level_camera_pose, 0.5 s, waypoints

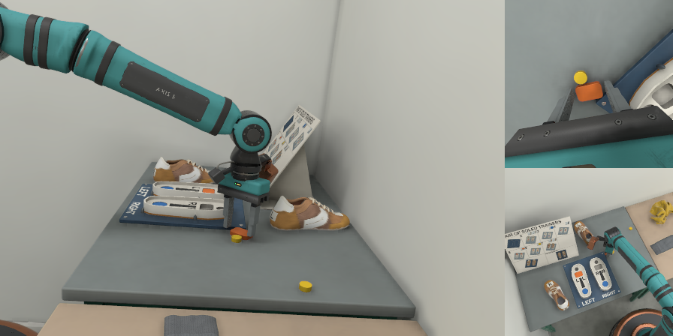R 7 367 893, -1 100 0, -84 -1 54, 57. Camera 394, 2 24 97, 99 -10 0
R502592473499600500416499554057

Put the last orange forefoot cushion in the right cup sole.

R502594473500600500416500554010
